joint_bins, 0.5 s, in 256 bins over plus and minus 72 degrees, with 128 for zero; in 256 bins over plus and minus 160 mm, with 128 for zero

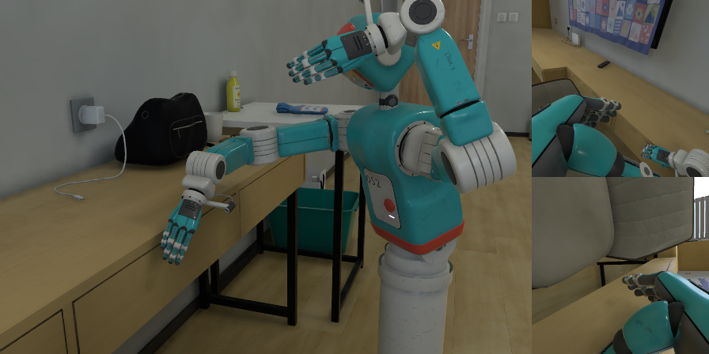R joints 101 15 -86 59 80 -46 -29, 539 -6 660, 36 -15 -92, 40 92 1, 63, tips 8 -14 78, 14 74 80, 3 76 80, -8 76 77, -19 74 64. L joints 117 59 -32 105 88 -91 96, 373 166 988, 36 -81 -46, -91 -42 3, 63, tips 10 8 81, 14 -69 82, 3 -70 83, -8 -70 80, -19 -69 68. Torso joints 70. Camera 742 831 1020, -40 -88 -26, -91 41 -1

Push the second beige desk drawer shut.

128 127 129 123 130 128 123 255 128 129 128 128 128 128 128 128 128 128 128 128 128 128 128 128 128 128 128 128 128 128 255 128 128 128 128 128 128 128 128 128 128 128 128 128 128 128 128
